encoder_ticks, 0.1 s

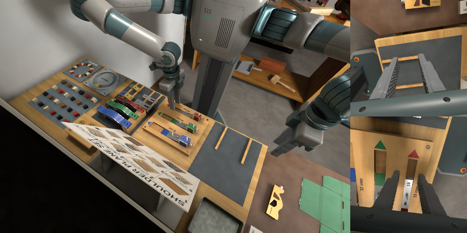R joints 102 23 -111 128 -94 63 15, 436 -27 61, 1 13 -99, -100 2 0, 38. L joints 110 70 -103 118 -82 92 -44, 492 407 169, 0 0 -100, 100 -2 0, 40. Torso joints 730. Base. Camera 870 211 649, -51 -28 -81, -51 86 3
3205,2308,781,3502,978,2764,2221,38,3297,2848,875,3395,1120,3090,1552,40,730,0,0,2048

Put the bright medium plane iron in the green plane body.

3224,2383,750,3533,988,2791,2167,38,3296,2849,874,3396,1118,3089,1552,40,731,0,0,2048
